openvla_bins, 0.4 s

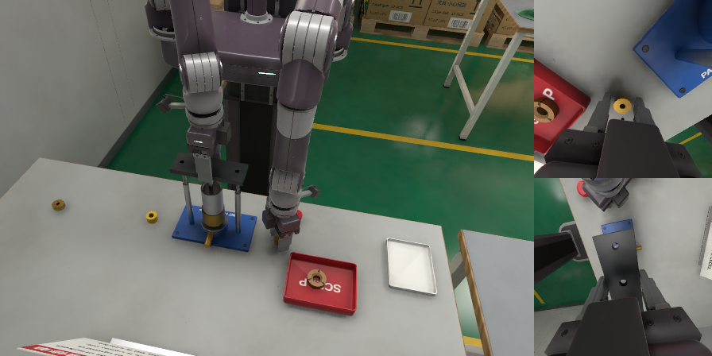R -123 -26 781, -5 70 72, -18 70 -69, 56. L 32 154 918, -5 70 71, -37 -68 64, 42. Base. Camera 1596, 5 -70 -71

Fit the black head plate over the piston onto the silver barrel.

128 135 135 128 128 128 123 128 128 128 128 128 128 114 128 128 128
